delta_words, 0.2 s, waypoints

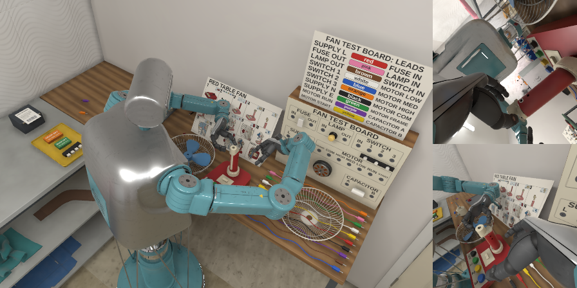R 190 1056 979, -73 66 -17, 3 27 96, 56, tips 15 -2 125, 15 95 126, 6 44 74. L 78 1075 1054, 58 3 -82, 82 0 58, 43, tips 15 -18 124, 21 -75 125, 4 -76 126. Base. Camera 1281, 2 71 70, 100 -2 0

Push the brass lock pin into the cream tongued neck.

R right 30 up 15 near 40 tipnear 4 cw 16 tipright 12 close 26t500520500i500483499m500500500 L left 22 down 2 away 20 tipaway 7 cw 3 tipright 6 open 10t500505500i500495500m500495500 B500500500
